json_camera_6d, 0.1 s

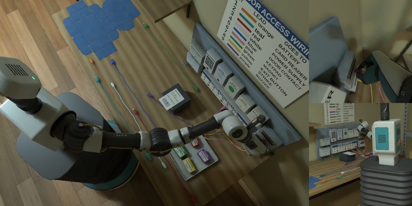R 481 175 1036, 57 -2 82, 44 85 -28, 0, tips 13 36 124, 16 57 126, 6 45 62, -10 43 56, -22 42 51. Base. Camera 1216, -5 -36 -93
{"arm": {"position": [0.481, 0.175, 1.036], "rotation": [0.692, -0.522, -0.498, 0.438, 0.853, -0.285], "gripper": 0.000, "thumb": [0.013, 0.036, 0.124], "index": [0.016, 0.057, 0.126], "middle": [0.006, 0.045, 0.062], "ring": [-0.010, 0.043, 0.056], "little": [-0.022, 0.042, 0.051]}, "base": [0.000, 0.000, 0.000]}

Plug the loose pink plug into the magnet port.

{"arm": {"position": [0.487, 0.167, 1.040], "rotation": [0.696, -0.505, -0.511, 0.426, 0.863, -0.271], "gripper": 0.000, "thumb": [0.022, 0.069, 0.107], "index": [0.023, 0.023, 0.106], "middle": [0.006, 0.045, 0.063], "ring": [-0.011, 0.043, 0.056], "little": [-0.021, 0.041, 0.051]}, "base": [0.000, 0.000, 0.000]}
